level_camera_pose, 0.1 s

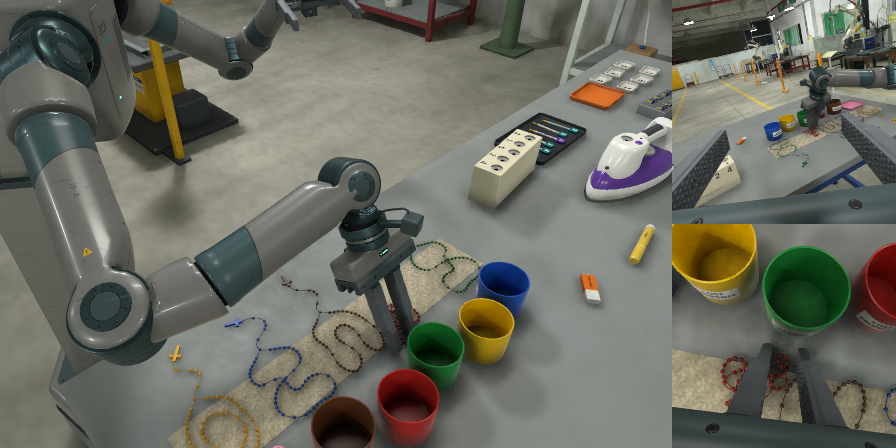R 96 642 517, 32 90 -30, -68 0 -73, 28. L -24 357 1139, 32 7 -94, -95 7 -31, 128. Camera 660, 0 63 78, 100 1 0
R524661379532590470432500427028 L494589535532507406405507469128

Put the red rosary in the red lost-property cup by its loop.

R524662379
